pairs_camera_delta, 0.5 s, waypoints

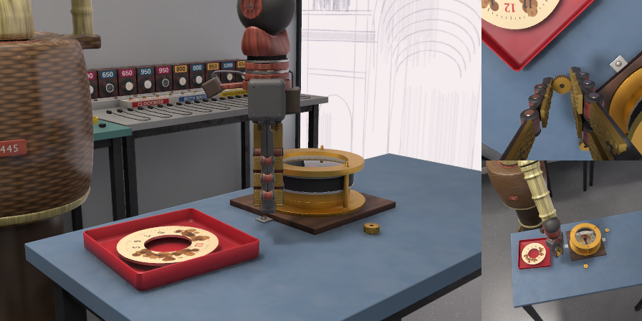R 41 54 905, 2 97 23, 7 -23 97, 22. Camera 334, -1 -97 -23

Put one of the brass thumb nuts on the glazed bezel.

position x=+3 y=-65 z=+36 rotation rx=-0.6 ry=-56.3 rz=-12.9 grip=-8
